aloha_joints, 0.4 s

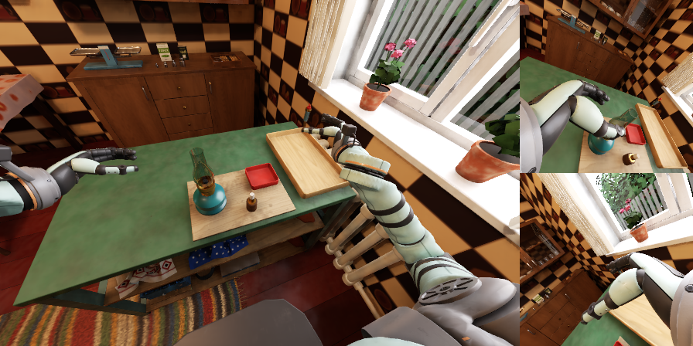R joints 13 46 8 139 25 -79 150, 504 -344 1066, 90 41 -15, 42 -91 2, 81, tips 13 -10 103, 18 89 104, 3 90 105. L joints 36 51 -8 132 78 -74 126, 480 115 1066, 15 -93 -34, -95 -24 22, 55, tips 13 -7 105, 18 -74 106, 3 -77 105. Torso joints 206. Base. Camera 152 -39 1327, 62 -26 -74, -33 -94 5
[0.633, 0.896, -0.133, 2.306, 1.362, -1.296, 2.194, 0.68, 0.013, -0.007, 0.105, 0.018, -0.074, 0.106, 0.003, -0.077, 0.105, 0.225, 0.803, 0.140, 2.427, 0.443, -1.384, 2.614, 1.00, 0.013, -0.010, 0.103, 0.018, 0.089, 0.104, 0.003, 0.090, 0.105, 0.206, 0.000, 0.000, 0.000]

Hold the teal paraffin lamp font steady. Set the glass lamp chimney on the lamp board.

[0.900, 0.880, -0.393, 2.303, 1.231, -1.620, 2.448, 0.67, 0.013, -0.005, 0.104, 0.018, -0.074, 0.105, 0.003, -0.073, 0.105, 0.228, 0.684, -0.123, 2.380, 0.246, -1.379, 2.581, 1.00, 0.013, -0.010, 0.103, 0.018, 0.089, 0.104, 0.003, 0.090, 0.105, 0.205, 0.000, 0.000, 0.000]
